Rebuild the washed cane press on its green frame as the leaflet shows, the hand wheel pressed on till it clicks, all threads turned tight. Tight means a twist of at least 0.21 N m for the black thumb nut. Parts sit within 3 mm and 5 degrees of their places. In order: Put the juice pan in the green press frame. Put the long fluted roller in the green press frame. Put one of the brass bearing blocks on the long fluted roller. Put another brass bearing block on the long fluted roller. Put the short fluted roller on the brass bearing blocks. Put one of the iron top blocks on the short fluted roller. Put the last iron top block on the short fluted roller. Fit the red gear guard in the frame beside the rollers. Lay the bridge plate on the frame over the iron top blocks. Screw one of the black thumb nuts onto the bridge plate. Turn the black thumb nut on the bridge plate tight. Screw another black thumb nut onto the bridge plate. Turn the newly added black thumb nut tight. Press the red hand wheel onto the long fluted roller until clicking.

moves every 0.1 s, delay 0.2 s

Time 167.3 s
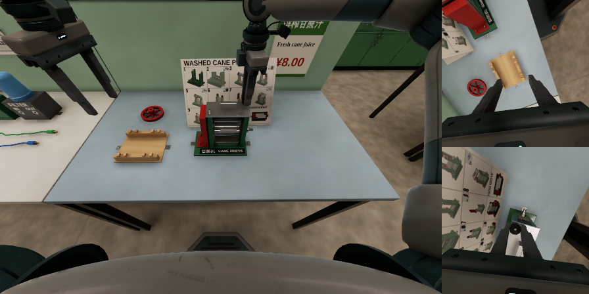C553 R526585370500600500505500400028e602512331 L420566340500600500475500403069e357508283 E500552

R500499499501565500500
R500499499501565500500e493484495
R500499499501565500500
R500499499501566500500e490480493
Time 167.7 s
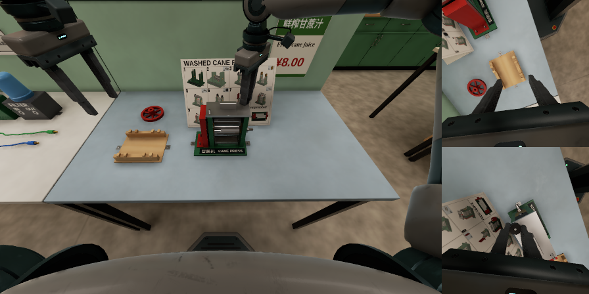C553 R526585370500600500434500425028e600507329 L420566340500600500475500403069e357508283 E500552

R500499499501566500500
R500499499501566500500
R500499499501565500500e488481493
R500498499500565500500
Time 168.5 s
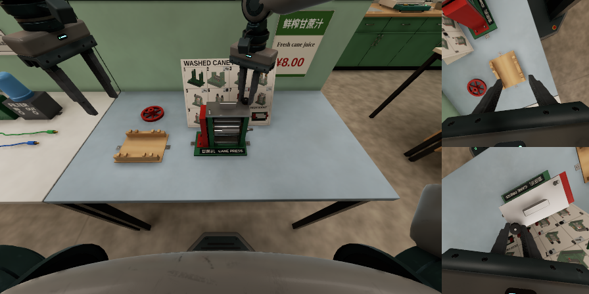C553 R526585370500600500424500565028e594494324 L420566340500600500475500403069e357508283 E500552

R501498499500543501500
hold
hold
hold
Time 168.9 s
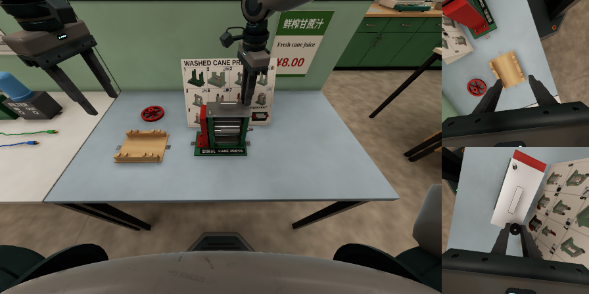C553 R526585370500600500478500598027e589487320 L420566340500600500475500403069e358508283 E500552

hold
R502498499501502500520
hold
hold
hold
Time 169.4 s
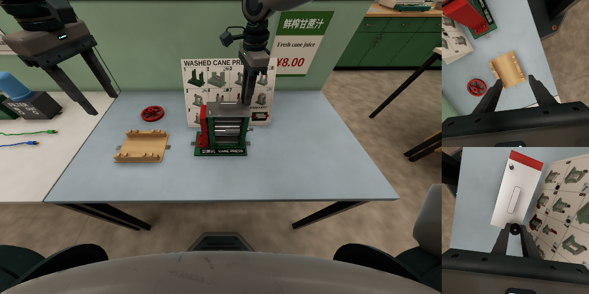C553 R526585370500600500480500598038e589487320 L421566340500600500475500403069e358508283 E500552

hold
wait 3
R501500499
R501501499
hold
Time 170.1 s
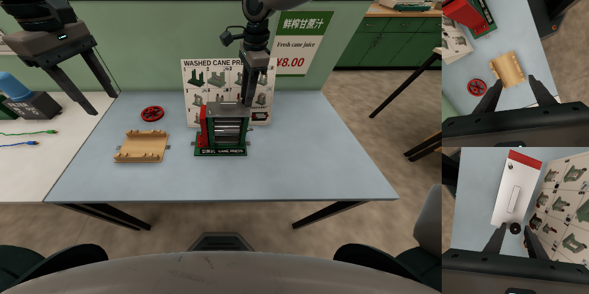C553 R526584370500600501482499598047e589486320 L420566340500600500475500403069e357508283 E500552

hold
hold
R501497498
R501485498e505504502
R501471499e507502499
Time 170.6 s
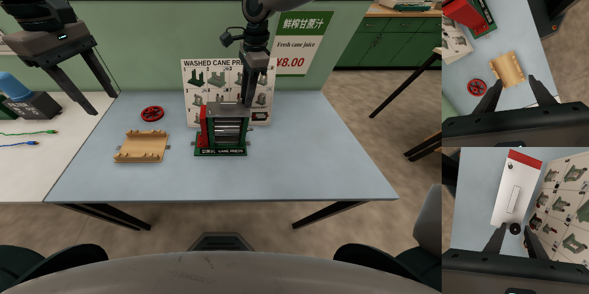C553 R526585370500600501482499598047e589486320 L420566340500600500475500403069e357508283 E500552

R501465499
R501468499
R501479498
R501489499
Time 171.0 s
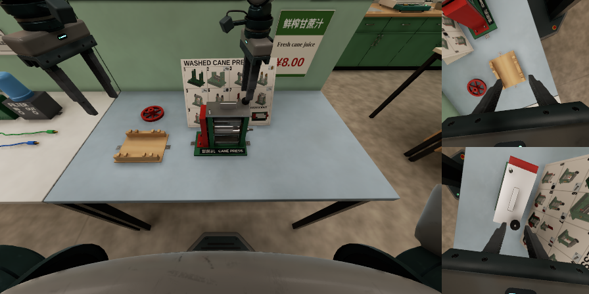C553 R526576370500600501482499598047e591486319 L420566340500600500475500403069e357508283 E500552

hold
hold
hold
hold
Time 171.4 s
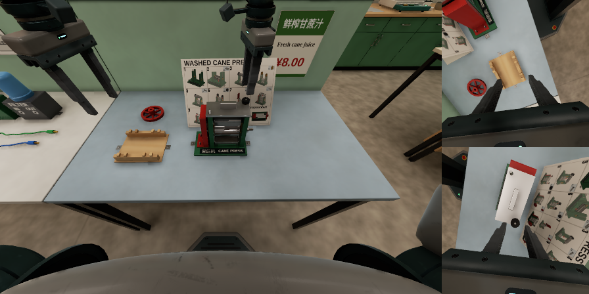C553 R526572370500600501482499598047e591485318 L420566340500600500475500403069e357508283 E500552

B504506500
B512516500
B520528501
B527537501
B532545501
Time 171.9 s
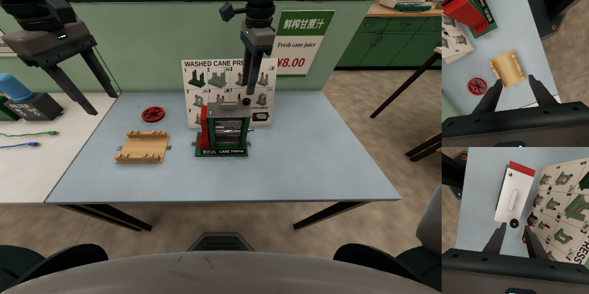C553 R526572370500600501482499598047e589485319 L420565340499600500475500403069e356508285 E500552

B535549502
B535551502
B534549501
B532544501
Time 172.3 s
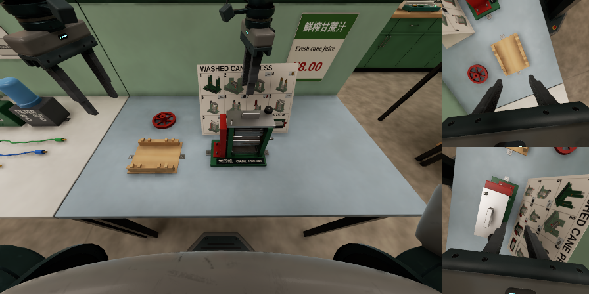C553 R526573370500600501482499598047e591485318 L420567340500600500475500403069e358508283 E500552

B527537501
B520528501
B512517501
hold
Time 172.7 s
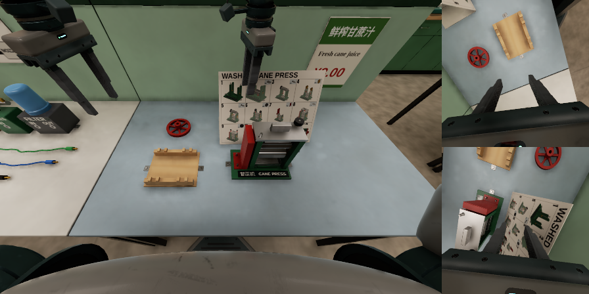C553 R526572370500600501482499598047e592484317 L421567339500600500475500403069e359508283 E500552

hold
hold
hold
hold
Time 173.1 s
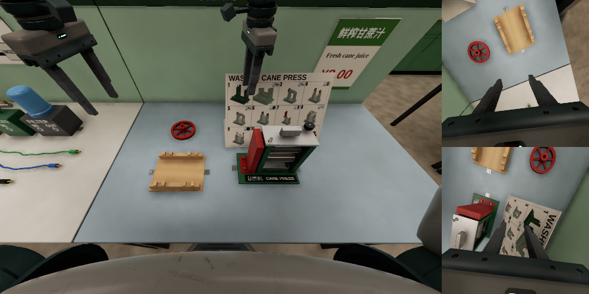C553 R527572369500600501482499598047e592484317 L421566339500600500475500403069e358508283 E500552

hold
hold
hold
hold
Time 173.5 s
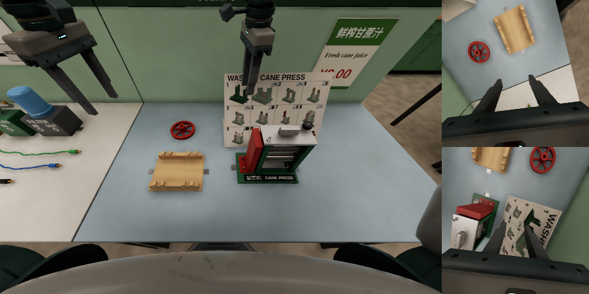C553 R526572370500600501482499598047e591485317 L420566340500600500475500403069e358508283 E500552

hold
hold
hold
E488500
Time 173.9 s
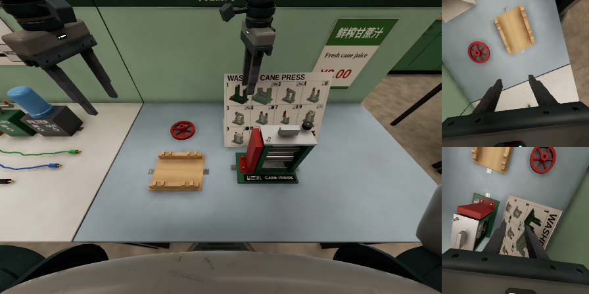C553 R526572370500600501482499598047e591484318 L420566340500600500475500403069e357508284 E500552

E462500
E432500
E412500
E413500
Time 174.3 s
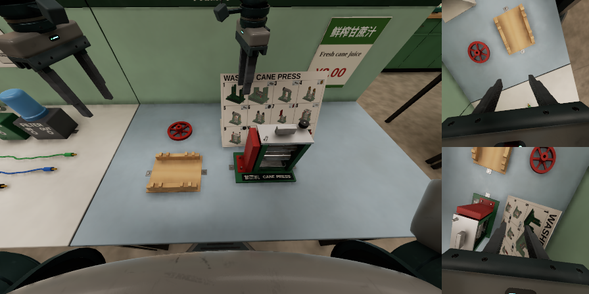C553 R519572371500600501477499597047e587484322 L415566335500600500480500402069e355508276 E497552

E437500
hold
hold
hold
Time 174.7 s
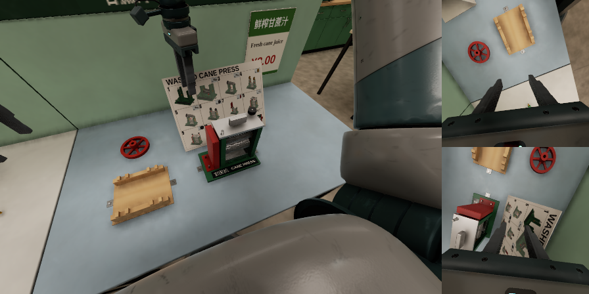C553 R472572368500600501445499583047e552484345 L386566299500600500514500401069e350508223 E477552

hold
hold
hold
R508487501500499500500 L507505515502498496500
R516477504500498500504 L513511532504496492496
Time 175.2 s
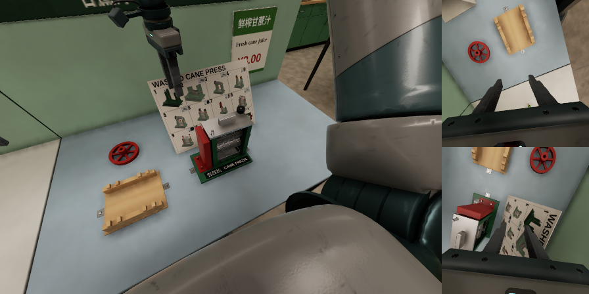C553 R465572366500600501441499581047e547484347 L383566293500600500519500402069e350508215 E474552

R533476510500497500500e532502504 L519517549506493487500
R548485515500496500500e546512510 L522520558507492485500
R559493519500495500500e555515510 L524522563508491483500
R562495519500495500504e555514505 L524522565509491483495
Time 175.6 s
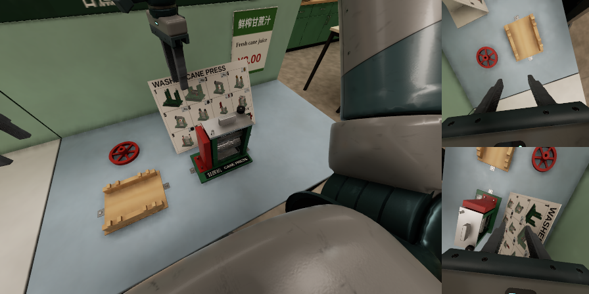C553 R472566368500600501439499579051e552484347 L387571305510599505525502403065e351510221 E474552

R562496518500495500500e553512501 L523522565510490483500
R562495517500496499500e551512499 L523521565510490483500
R562496518499496499500e549514497 L522521565510490483500
R561496519499496499503e547517497 L523521565509491483496
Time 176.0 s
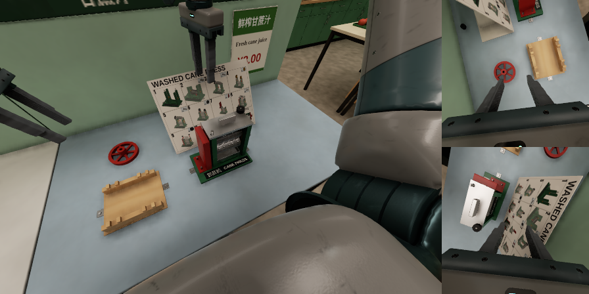C553 R492564375499600501434498575055e572488349 L395579327529594516536505407060e350515233 E474552

R561496519499495499500e548526500 L522521566509491483500
R561496519500495499500 L522521566509491482500
R562497519500495499500 L521521566510490482500
R562496518500496499504 L521521565510490483496
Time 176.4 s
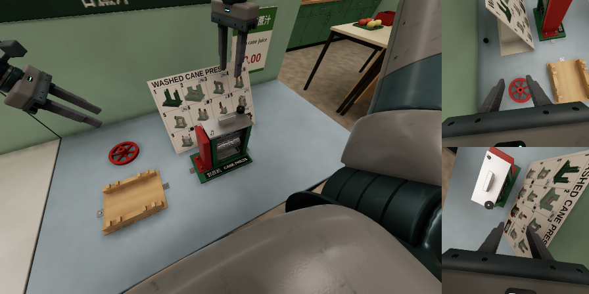C553 R514563382499600500430499572058e590494348 L402586350545585528546505412056e351523246 E474552

R561495518500496499500 L521520564510490483500
R561495518500496499500e534518489 L522520562509491484500e515541538
R561496519500495499500e531517488 L524522558508492486500
R560496518500495499504e528516488 L526524553507493489500
